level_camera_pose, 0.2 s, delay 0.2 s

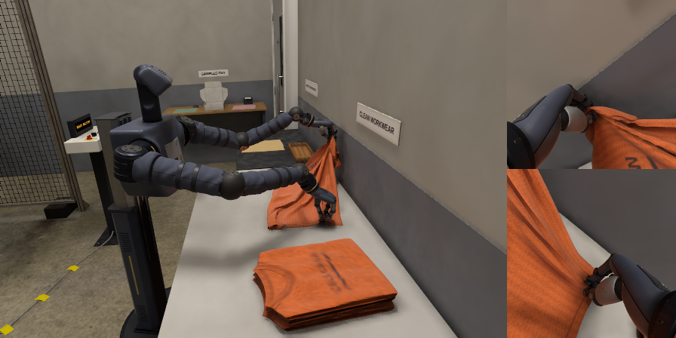R 253 643 1123, 0 100 -1, 100 0 5, 1, tips 15 34 125, 22 50 126, 5 51 126, -12 47 122, -28 49 109. L 366 449 1526, 40 92 2, -92 40 -4, 0, tips 16 -49 122, 19 -62 127, 3 -56 126, -13 -52 122, -27 -53 109. Base. Camera 1499, -2 36 93, 100 5 0
R563661531500600499600500505001t500500500i500500500m500500500r500500500l500500500 L591612632540592502408540496000t500500500i500500500m500500500r500500500l500500500 B500500500

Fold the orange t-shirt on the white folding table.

R563658531500600500600500505000t504533485i496483492m500489495l500501500 L590607631541591502409541496000t503479489i501521492m501507496l500499500
